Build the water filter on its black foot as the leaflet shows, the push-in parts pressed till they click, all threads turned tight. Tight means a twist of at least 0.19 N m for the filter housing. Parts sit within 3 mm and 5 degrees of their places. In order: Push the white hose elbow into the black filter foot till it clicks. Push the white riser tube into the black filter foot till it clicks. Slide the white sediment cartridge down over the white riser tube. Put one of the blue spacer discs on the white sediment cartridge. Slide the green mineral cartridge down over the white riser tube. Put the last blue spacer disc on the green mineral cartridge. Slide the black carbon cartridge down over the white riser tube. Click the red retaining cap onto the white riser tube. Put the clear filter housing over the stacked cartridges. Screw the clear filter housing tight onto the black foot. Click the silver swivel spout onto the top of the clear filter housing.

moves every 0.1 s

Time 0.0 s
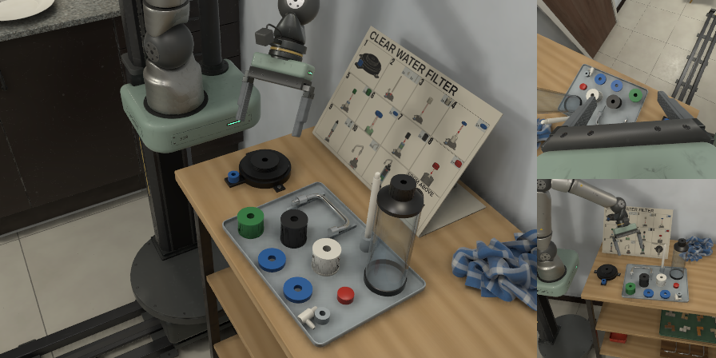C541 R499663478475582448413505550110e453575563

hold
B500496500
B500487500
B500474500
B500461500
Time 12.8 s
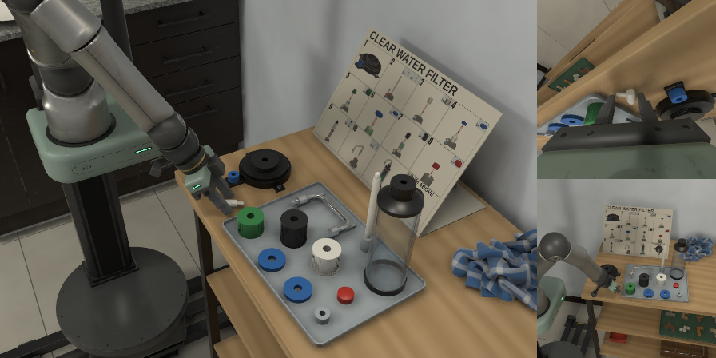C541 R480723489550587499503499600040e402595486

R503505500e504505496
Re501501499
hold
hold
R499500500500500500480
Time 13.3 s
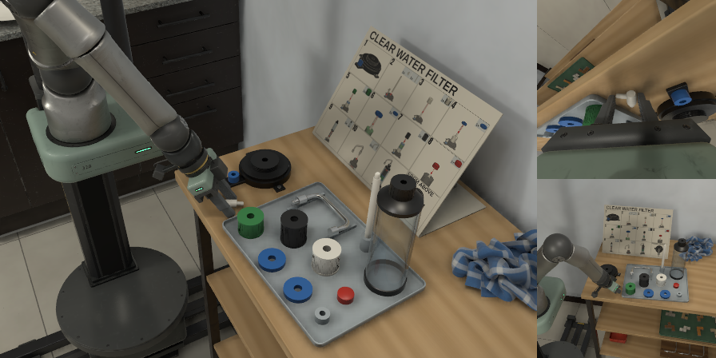C541 R480724489550587499503499600040e403596485

hold
R500500500
hold
hold
hold
R500493500
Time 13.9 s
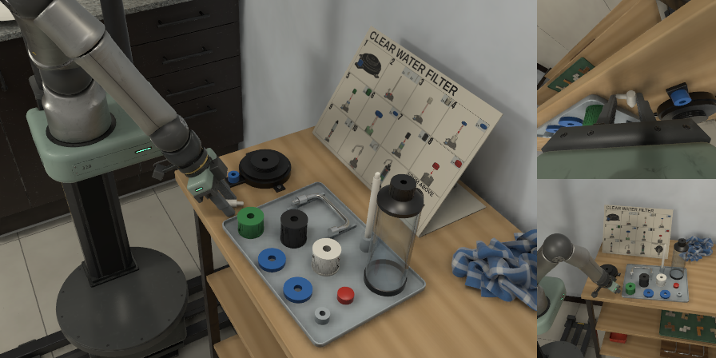C541 R480724489550587499503499600035e403596485

R500488501500501501500
R499490503502502505500
R499494503504503508500
R500496504505504509500
R499497504505505510500
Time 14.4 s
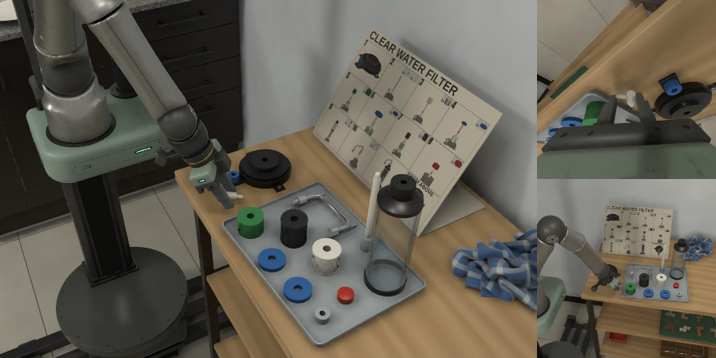C541 R480720491539592502509494599035e411588500

R499497504505505511500
R499497504505505511500
R498498504505505511500
R498498504505505511500
R498498505506505511500
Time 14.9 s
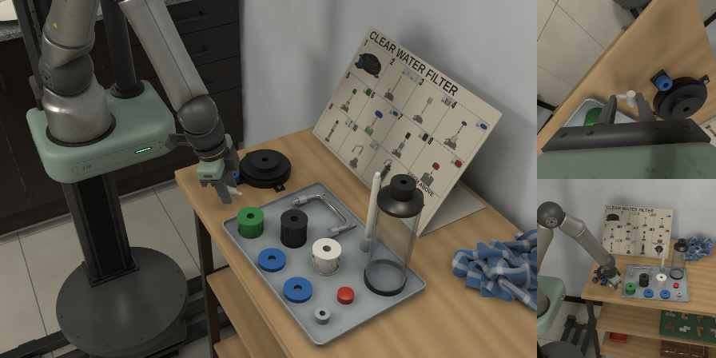C541 R479718493520598509521487597035e424586516

R498498505506505512500
R498498504505506512500
R499497505505506512500
R499497506506505512500
R499498506507505512500
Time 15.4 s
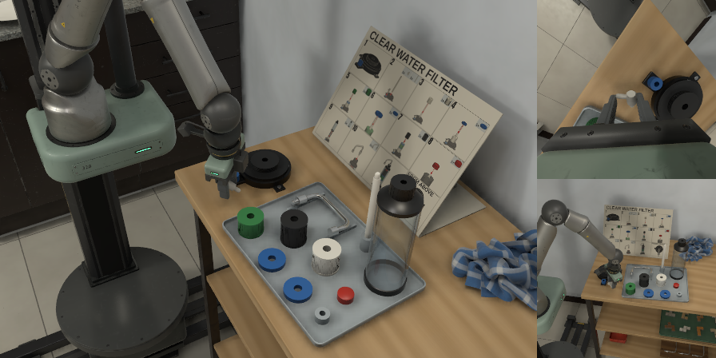C541 R478716496499598519535483592035e432589520

R499497506506506512500
R499497506506506512500
R499497507507506513500
R498497507507506513500
R499497507506506513500
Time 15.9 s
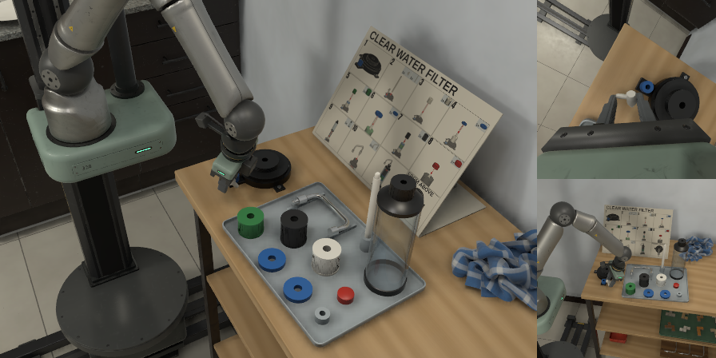C541 R477714499479592532550482585035e440594519

R499497507507506513500
R499497507507506513500
R499496507507506513500
R500496507507506513500
R500496507507507514500
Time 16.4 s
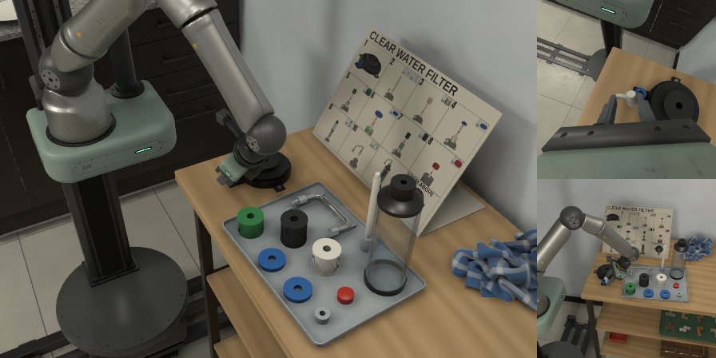C541 R477712503461579547563486576035e448602516

R500496507507507514500
R500496508507506514500
R500496508508507514500
R500496508508507514500
R501497508507506514500
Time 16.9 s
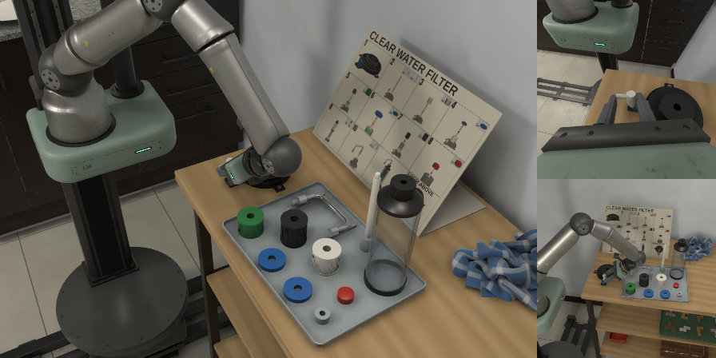C541 R477710508449559562575495566035e455611511

R502498509506506512500
R502500509504504508500
R501502507502502504500
R501503505501501502500
R501503502
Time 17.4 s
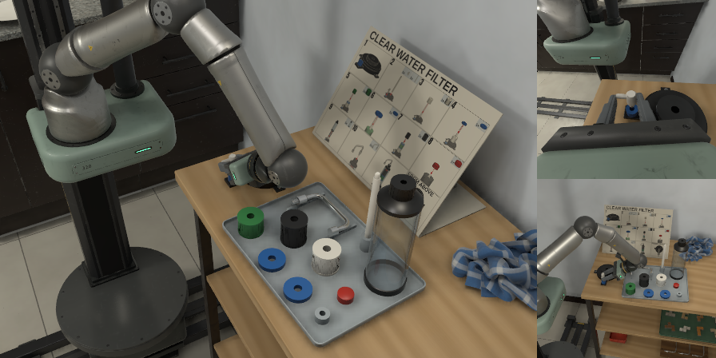C541 R478711511447550568579500561035e459617510

hold
hold
hold
R500505499501500500500
R500509499
R500509500501501500500
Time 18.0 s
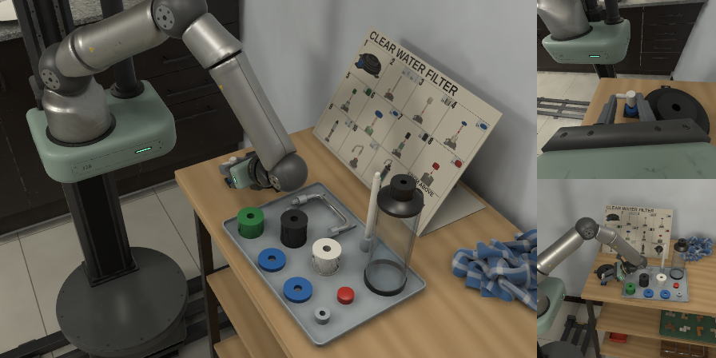C541 R478713511446549569579500561035e460619509

R500506500
R500504500
R500502500
hold
hold
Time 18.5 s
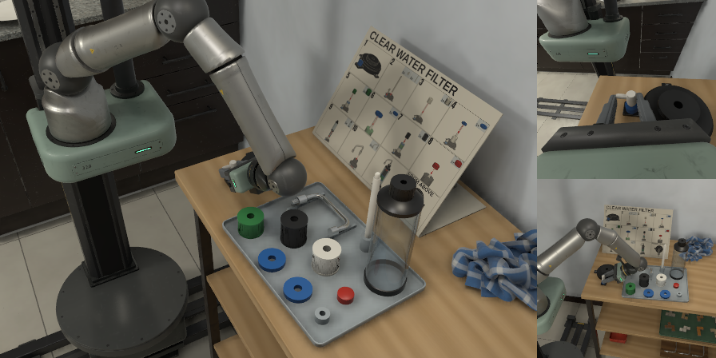C541 R478715511447549569579500561035e460620508

R500503500
R500507500
R500509500
R501509500499500499500
R501509500498500498500
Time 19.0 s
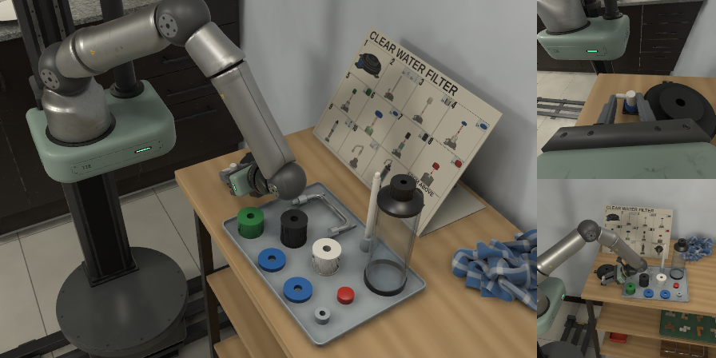C541 R478717511447549569579499561035e461622508

R501512500497500498500
hold
hold
R501507500498500500500
R501502500499500501500
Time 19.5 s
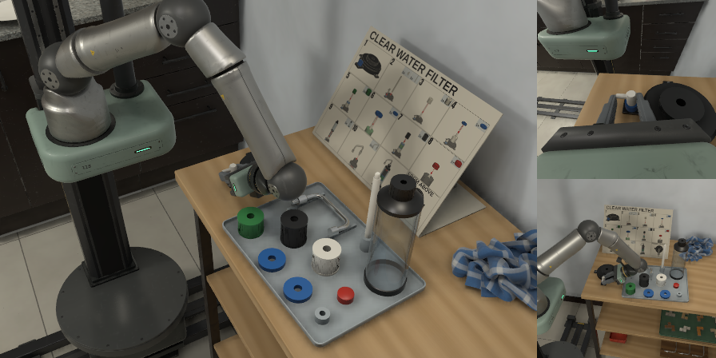C541 R478717511447548569579499561035e461622508

R501500500
R501499500
R501498500500500501500
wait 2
R501499500
R501500500500500500515
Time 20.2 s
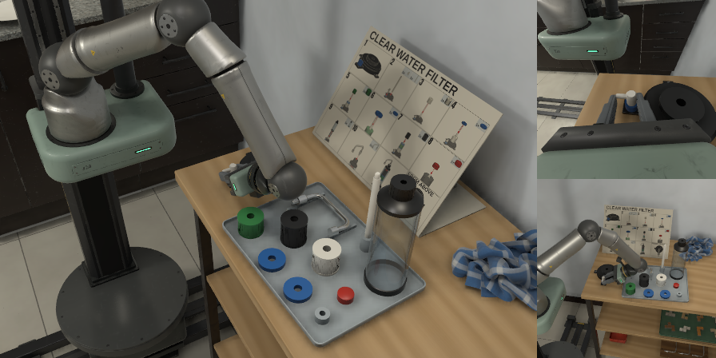C541 R478717511447549569579499561035e461622508

hold
hold
hold
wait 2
R506494493
R513488485
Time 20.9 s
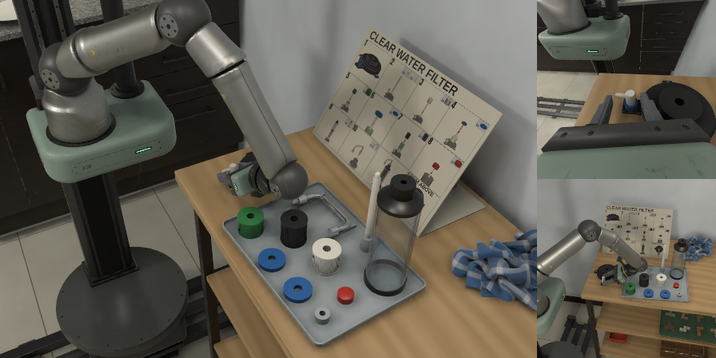C541 R479716510447549569579500561050e461622508

R520483477498500497500
R525480474495500493497e497497499
R525480476493499488500e495490502
R523484480492498485500
R522485481490498485500
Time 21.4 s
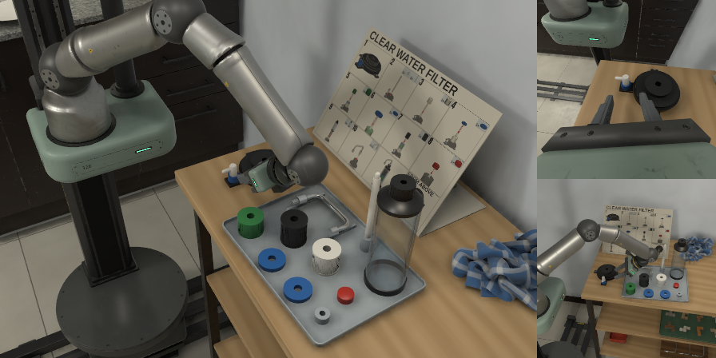C541 R492706497455563563577493563047e459619507

R522485482490498485497
R523485482490498484500
R522485482489498485500
R523485482489497486500
R524484483489496486497
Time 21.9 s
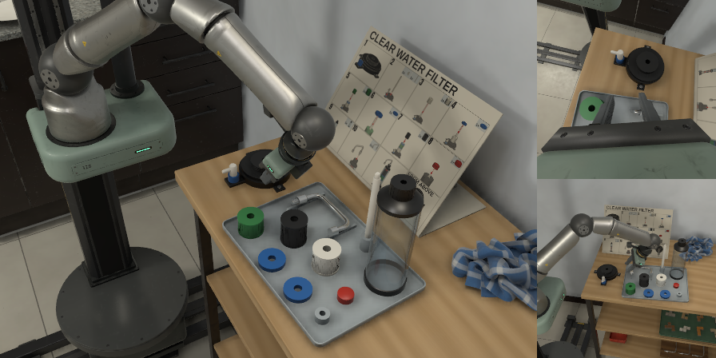C541 R504698487474585546571485569044e454611510

R524484483488496485500
R524484483488497485500
R524484483488496486500
R524484483487496487497
R525483484487496487500
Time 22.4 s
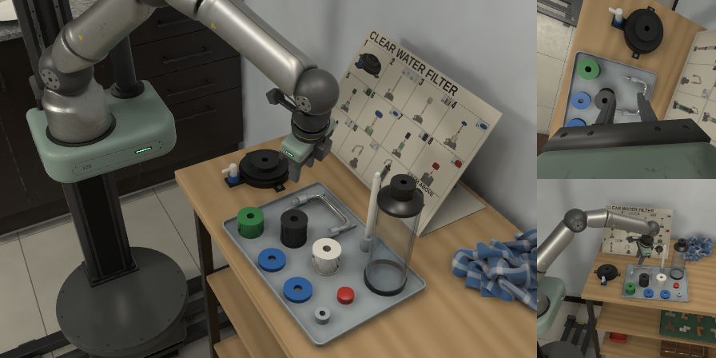C541 R518689478496597524561484578038e450604514

R525483484487496487500
R526484483487496488500
R526484484487496488497
R527484483486496488500
R527484483486496488500
